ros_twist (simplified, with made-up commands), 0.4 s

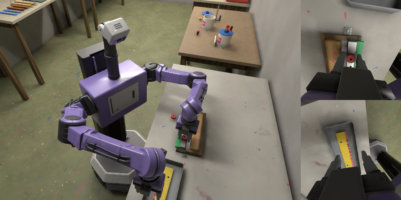R 610 -240 135, 0 0 -100, -87 -50 0, 64. L 506 80 52, 0 0 -100, -89 -46 0, 36. Base. Camera 822 -431 871, -53 48 -70, 66 75 1

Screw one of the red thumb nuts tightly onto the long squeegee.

right_twist: {linear: {x: 0.000, y: 0.000, z: 0.000}, angular: {x: 0.00, y: 0.00, z: 0.00}}
right_gripper: {position: 0.064}
left_twist: {linear: {x: -0.001, y: -0.002, z: 0.000}, angular: {x: 0.00, y: 0.00, z: 0.01}}
left_gripper: {position: 0.000}
cmd_vel: {linear: {x: 0.000, y: 0.000}, angular: {z: 0.000}}
